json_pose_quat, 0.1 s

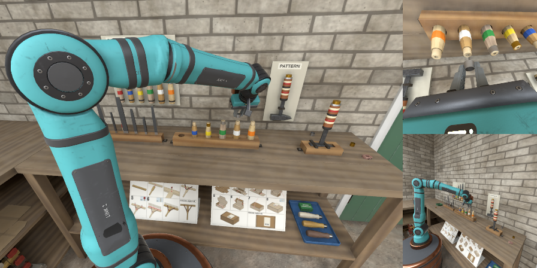R 388 -539 176, 56 -9 -83, 15 99 0, 22. Camera -296 -140 507, 83 -26 -49, -31 -95 -1
{"arm": {"position": [0.388, -0.539, 0.176], "rotation": [0.295, 0.074, 0.953, -0.022], "gripper": 0.022}}

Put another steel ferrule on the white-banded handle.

{"arm": {"position": [0.387, -0.539, 0.160], "gripper": 0.000}}
